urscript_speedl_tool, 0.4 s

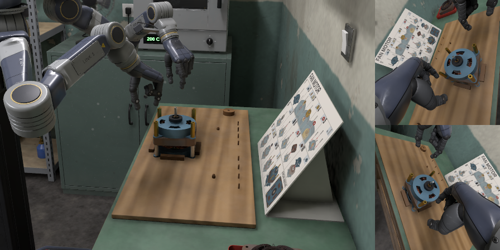R -108 444 1198, 1 100 0, 83 -1 56, 27, tips 16 18 124, 15 76 126, 6 43 68, -9 40 62, -21 40 54. L -29 441 1389, 1 100 0, -60 0 80, 28, tips 16 -17 124, 15 -77 126, 6 -43 68, -10 -40 62, -21 -39 56. Base. Camera 643, 1 39 92, 100 -2 0

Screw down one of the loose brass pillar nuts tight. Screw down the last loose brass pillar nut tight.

speedl(in_tool([-0.072, -0.136, -0.054, 0.00, -0.02, 0.56]), a=5) # right
rq_move(171) # right
set_thumb([0.000, 0.000, 0.000]) # right
set_index([0.000, 0.000, 0.000]) # right
set_middle([0.000, -0.001, 0.006]) # right
set_ring([-0.001, 0.000, 0.006]) # right
set_little([-0.001, -0.002, 0.011]) # right
speedl(in_tool([0.033, 0.205, -0.044, 0.00, 0.01, -0.99]), a=5) # left
rq_move(172) # left
set_thumb([0.000, 0.000, 0.000]) # left
set_index([0.000, 0.000, 0.000]) # left
set_middle([0.000, 0.000, 0.008]) # left
set_ring([0.000, 0.000, 0.004]) # left
set_little([-0.001, -0.001, 0.006]) # left
set_base([0.000, 0.000, 0.000])
